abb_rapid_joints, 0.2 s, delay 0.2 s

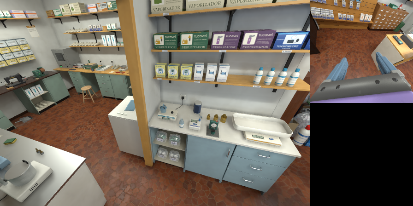R joints -15 -3 4 33 -78 20 -98, 461 -121 572, 54 -64 -54, -51 -76 40, 84. Torso joints 177. Base. Camera -1309 -287 1231, -3 84 -54, 100 -1 -7
MoveAbsJ [-14.7,-3.0,3.9,33.0,-77.8,19.5,-97.9], vmax, fine, tool0;
g_MoveTo 83.8;
Set_torso [177.1];
Set_base [0.0,0.0,0.0];

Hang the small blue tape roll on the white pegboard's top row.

MoveAbsJ [-14.7,-3.0,4.0,33.0,-77.8,19.5,-97.9], vmax, fine, tool0;
Set_base [70.1,12.0,2.0];
